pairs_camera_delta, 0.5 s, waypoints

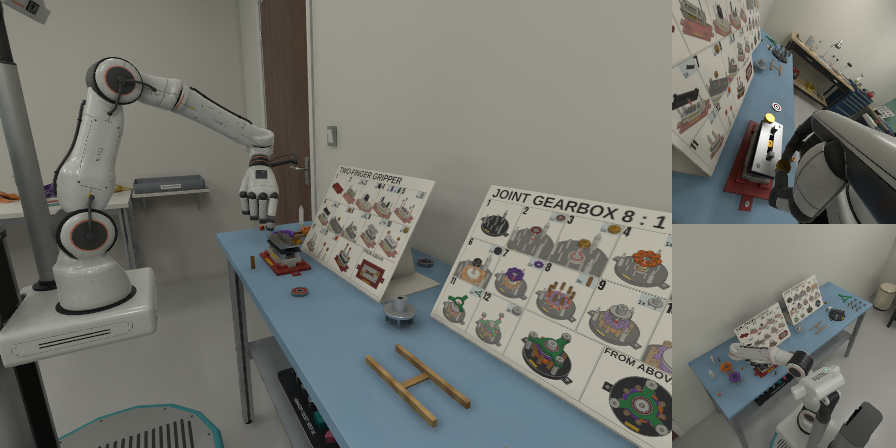R -199 19 1073, -1 98 22, 19 22 -96, 8, tips 25 44 154, 26 84 157, 9 64 89, -14 61 79, -31 60 72. Base. Camera 387, -1 -96 -26

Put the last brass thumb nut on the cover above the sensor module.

position x=+0 y=+4 z=+2 grip=-8 thumb thumb_x=+1 thumb_y=+8 thumb_z=-3 index index_x=+1 index_y=-9 index_z=-4 middle middle_x=+0 middle_y=+0 middle_z=+0 ring ring_x=+0 ring_y=+0 ring_z=+0 little little_x=+1 little_y=+0 little_z=+0 | base forward=+0 left=+0 turn_left=+0.0
